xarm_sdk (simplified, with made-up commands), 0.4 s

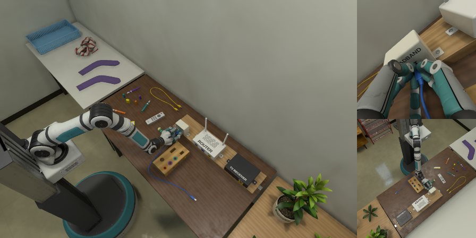R 718 -272 821, 95 0 -32, -32 5 -95, 13, tips 0 -14 146, 14 -5 147, 12 8 145, -12 10 146, -14 -5 146. Base. Camera 196 -902 2049, 39 46 -80, 72 -69 -5
arm.set_servo_cartesian([717.8, -272.1, 820.6, -108.9, 2.4, -91.1])
arm.set_gripper_position(71)
arm.move_thumb(0.0, -13.9, 146.4)
arm.move_index(14.0, -5.5, 147.0)
arm.move_middle(11.7, 8.5, 145.4)
arm.move_ring(-11.9, 9.8, 146.2)
arm.move_little(-13.9, -4.7, 146.4)
base.move(0.0, 0.0, 0.0)

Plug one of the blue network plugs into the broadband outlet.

arm.set_servo_cartesian([716.3, -272.3, 821.2, -108.2, 2.2, -90.9])
arm.set_gripper_position(0)
arm.move_thumb(0.0, -7.6, 146.7)
arm.move_index(7.8, -2.2, 146.9)
arm.move_middle(8.4, 12.5, 146.6)
arm.move_ring(-8.3, 12.4, 146.7)
arm.move_little(-8.0, -2.3, 146.7)
base.move(0.6, 0.0, 0.1)
